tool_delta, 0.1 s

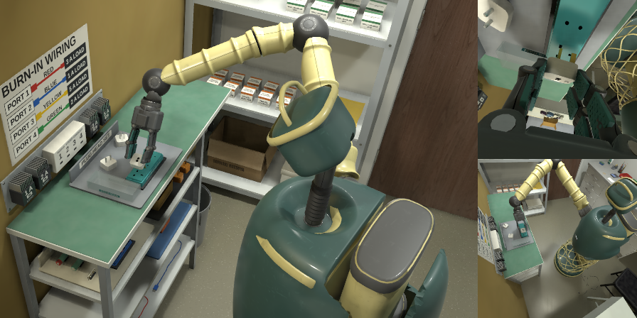R -208 1096 1328, -18 84 -50, 95 1 -33, 41. Base. Camera 1203, 6 63 77, 100 -9 0

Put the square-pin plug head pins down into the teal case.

R503500502500480500490
